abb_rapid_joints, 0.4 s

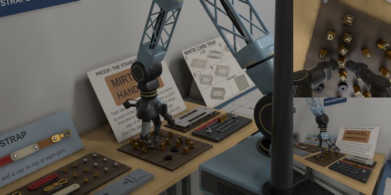R joints -5 31 -5 122 0 27 69, 610 1 33, 2 -4 -100, 39 -92 5, 14, tips 0 -20 175, 30 123 159, 0 17 178, -30 124 158. Torso joints 508. Base. Camera -606 1072 809, 71 -61 -35, -67 -74 -6
MoveAbsJ [-5.3,30.7,-4.6,121.5,-0.3,26.9,68.8], vmax, fine, tool0;
g_MoveTo 13.8;
Set_thumb [0.0,-20.2,175.4];
Set_index [30.3,122.5,159.0];
Set_middle [0.0,16.9,177.6];
Set_ring [-30.3,123.9,157.5];
Set_torso [508.2];
Set_base [0.0,0.0,0.0];

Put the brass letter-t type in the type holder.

MoveAbsJ [-5.3,31.3,-4.6,121.5,-0.2,26.3,68.8], vmax, fine, tool0;
g_MoveTo 15.8;
Set_thumb [0.0,-20.7,175.8];
Set_index [30.3,126.1,155.4];
Set_middle [0.0,18.5,178.1];
Set_ring [-30.3,124.9,156.5];
Set_base [-0.1,0.0,0.0];
